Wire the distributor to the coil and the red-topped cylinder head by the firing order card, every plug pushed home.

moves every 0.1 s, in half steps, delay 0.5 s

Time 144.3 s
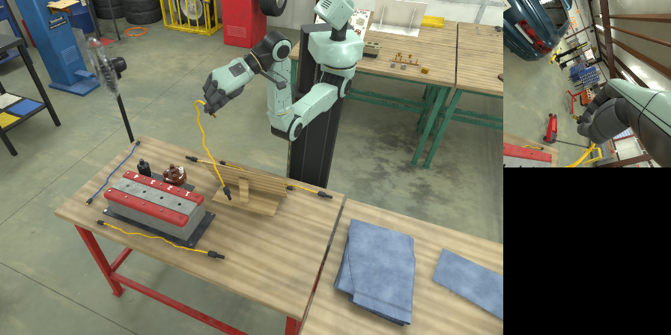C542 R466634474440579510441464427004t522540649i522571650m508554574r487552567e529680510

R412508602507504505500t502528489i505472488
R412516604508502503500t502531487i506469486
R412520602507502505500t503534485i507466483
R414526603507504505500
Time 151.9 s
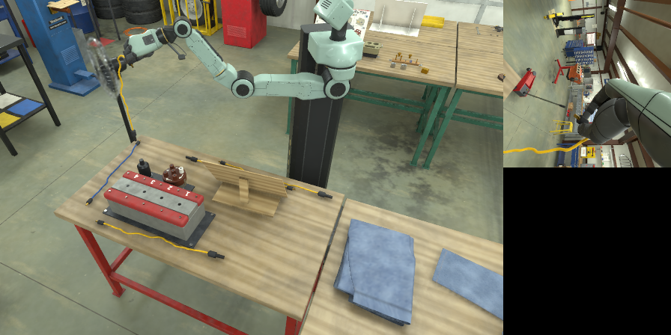C542 R375648584428561534441473424004t520540648i522571650m508554576r487552567e489682590

hold
hold
hold
R492510499
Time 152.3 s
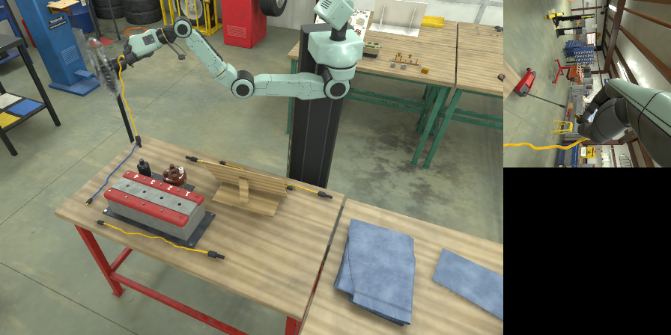C542 R375648584428561534441473424004t520540648i522571650m508554576r487552567e489682590

R483524500
R472542501500498500500
R466558505498498499500
R466578507t502518494i502483494
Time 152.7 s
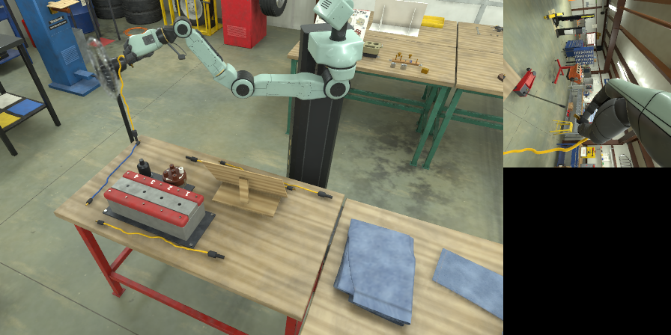C542 R375648584428561534441473424004t520540648i522571650m508554576r487552567e489682590

R473592505496498501500t503522493i503479492
R499600497495494496500t503525491i504476490
R528596493496494492500t503522493i504479492
R555586490499494491500t502518494i503483494m500500499
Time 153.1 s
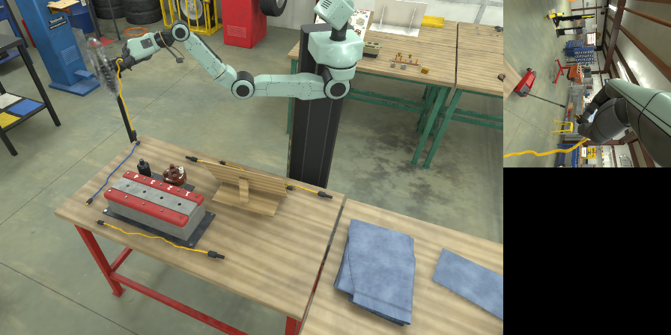C542 R371654584428561534441473424004t520540648i522571650m508554576r487552567e489684591

R571576485498492489500t502521493i504479492
R583568483498492487500t502525491i504476490
R586562484498494487500t503528489i505472488m500500501
R588560485498494487500t503531487i504469486
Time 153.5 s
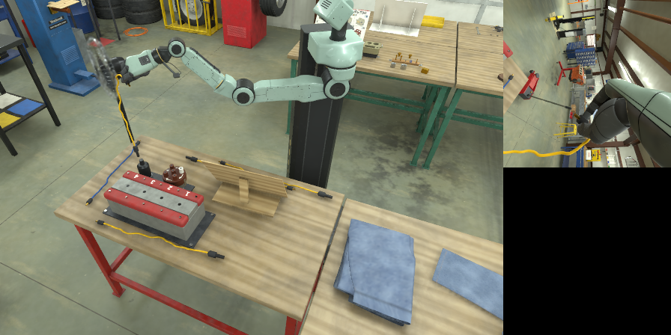C542 R366673584429563530442472423003t521540648i521571650m508554576r487552567e490696592

R589558483498494487500t504534485i506466483
R589558483498494487500i507466484
R589558483499494485500
R587558482499494485500
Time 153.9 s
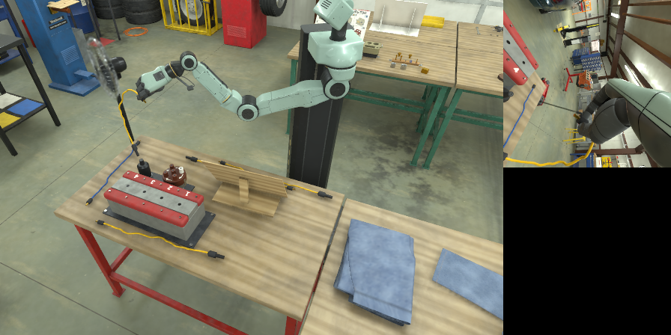C542 R381691581432569526445475421003t521540648i523571650m508554575r487552567e495717593

R587558482498494487500
R587560482497494484500
R585562482499494485500
R583564481499494485500
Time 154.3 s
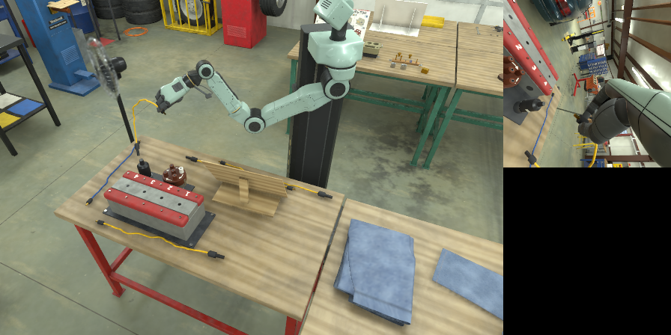C542 R401705577436574522447478418002t520541648i521571650m508554576r487552567e503734592

R584564479499494485500
R583564481499494485500
R581568480499494485500
R580570480499494485500
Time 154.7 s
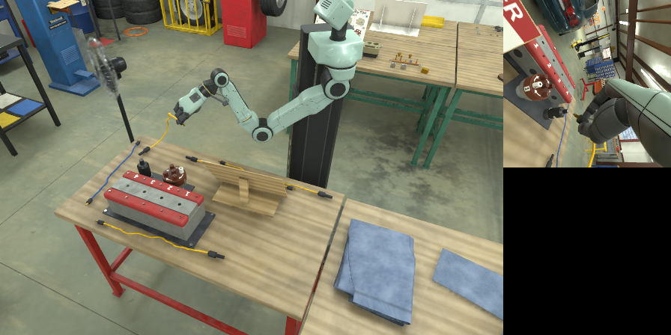C542 R418716573441579518448481417002t520541648i521571650m508554576r487552567e512748591

R578572479499494485500
R573574480499494485500
R569578478500494483500
R565582479500494483500
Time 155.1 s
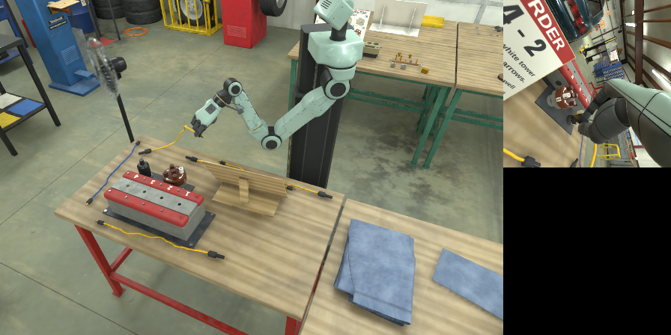C542 R439733568450585515451486414002t520541648i521571650m508554576r487552567e523760590

R558586480500494483500
R549588482500494481500
R540588483500494481500t503530488i506468485
R528578487499494485500t502527490i505471487m500500499
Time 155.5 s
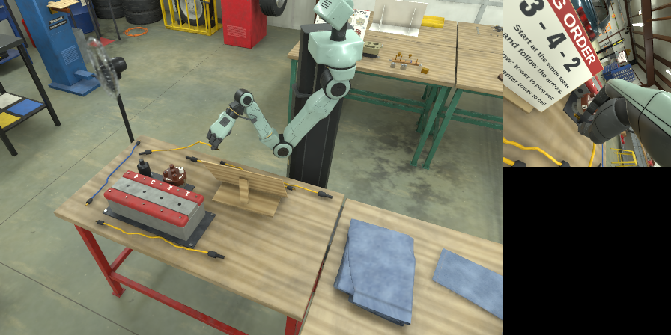C542 R456749564458590512453490412002t520541648i521571650m508554576r487552567e538770589

R521564488500496487500t502523491i505474489
R515544493501498492500t502520493i503477491
R510530495499498496500t503521493i500476490
Rt505519493i498477490
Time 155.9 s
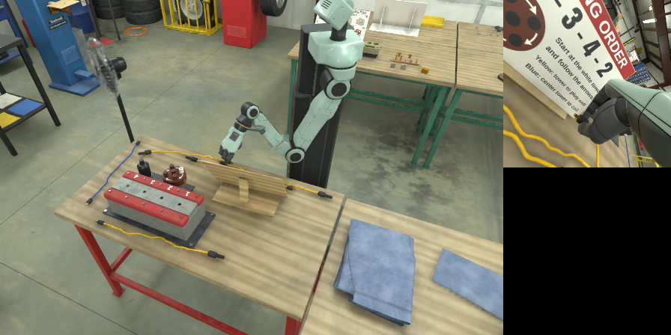C542 R470768559470595510456496410002t520541648i521571650m508554576r487552567e553778588

R500502500t505514496i499483494
Ri500484494
hold
Rt502516495m500500501
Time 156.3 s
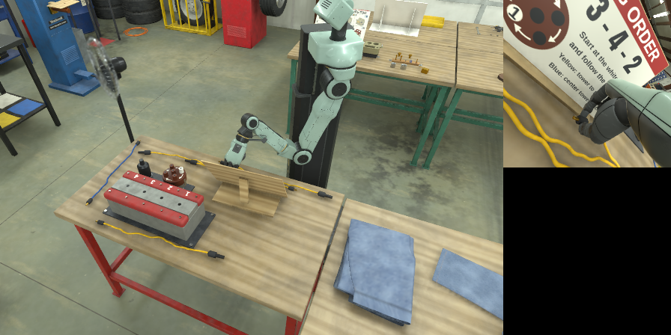C542 R475783556479597510459500409002t518542648i528571650m508554575r487552567e562781588

hold
hold
hold
R504508508
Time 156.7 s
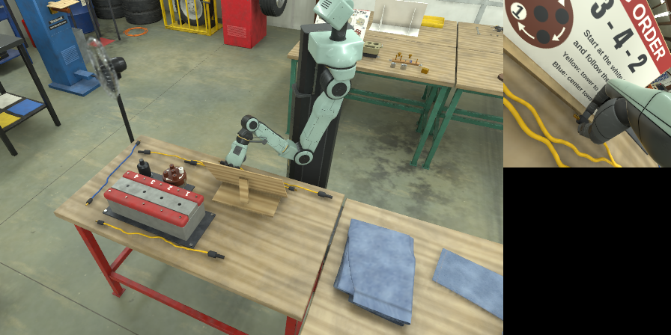C542 R476785556479597509459500409004t521540649i521571650m508554575r487552567e563781588

R508514513
R508516513
R505514510
R502512505
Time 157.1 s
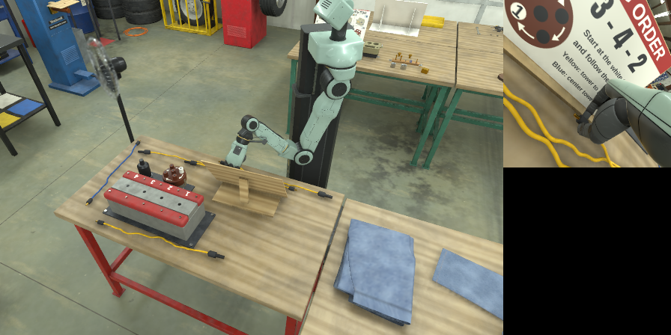C542 R476785556479597509459500409004t521540649i521571650m508554576r487552567e563781588

R501510503
R500506500
R500502500501500498500
Rt502518494i503483493
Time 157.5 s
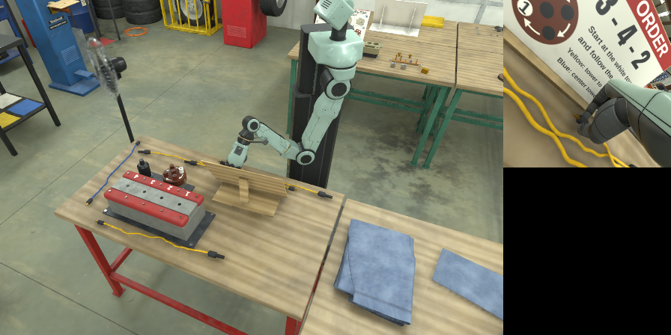C542 R477788559479597509459500409004t521540649i521571650m508554576r487552567e565782589

Rt502509498i502490497m500500501r500499501
Rt501501500i500498500m500500503r500498503
Rt501497501i500502501m500499505r500498504
Rm500499506r500498505
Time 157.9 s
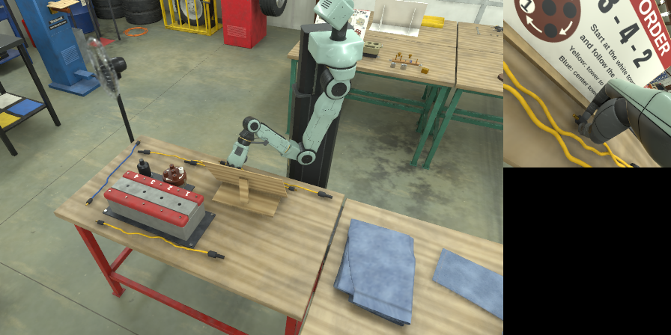C542 R477788559479597509459499409000t520543648i522568649m508554576r487552567e566782589

Rm500499505r500499505
Ri500497499m500500504
Rt502505499r500500502
hold
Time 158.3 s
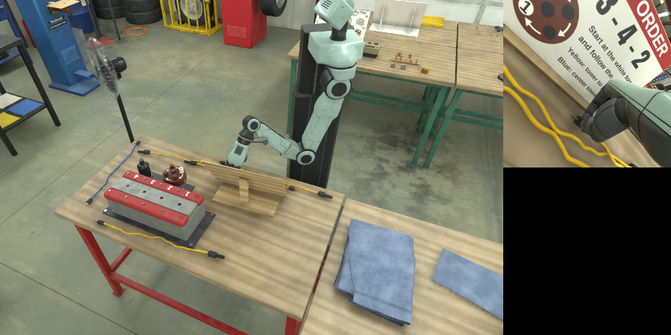C542 R477787559479597509459500409000t519548646i522565648m508554578r487551569e565782589

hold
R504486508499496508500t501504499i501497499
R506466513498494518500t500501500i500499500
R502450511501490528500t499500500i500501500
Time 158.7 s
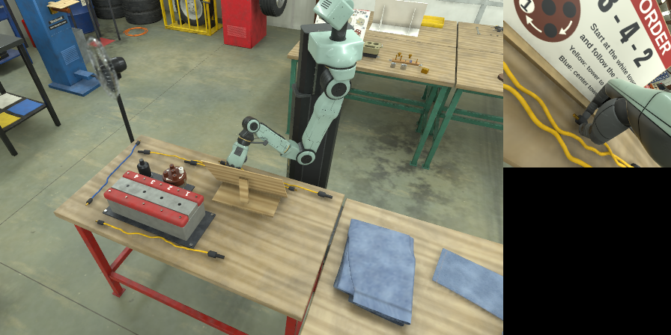C542 R477789559479597509459500409002t519541648i522571650m508552584r487549574e566782589

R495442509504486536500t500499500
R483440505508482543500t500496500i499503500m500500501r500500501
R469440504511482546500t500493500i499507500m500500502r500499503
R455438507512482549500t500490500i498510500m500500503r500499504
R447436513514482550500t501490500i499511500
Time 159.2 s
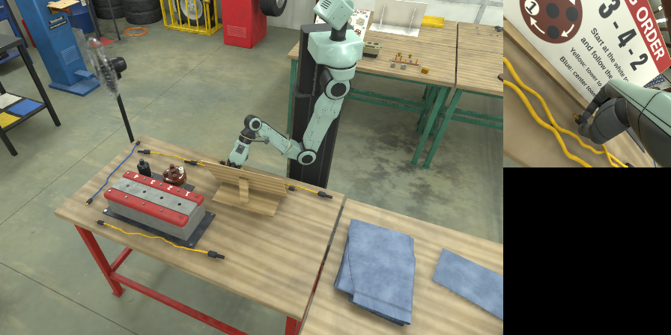C542 R478785560473596508462497408003t519540648i522572650m508553585r487549575e568783590

R448442515512486543500m499500502r500500502
R453452517511492534500m499500502
R463464514508494524500
R473476509505496517500
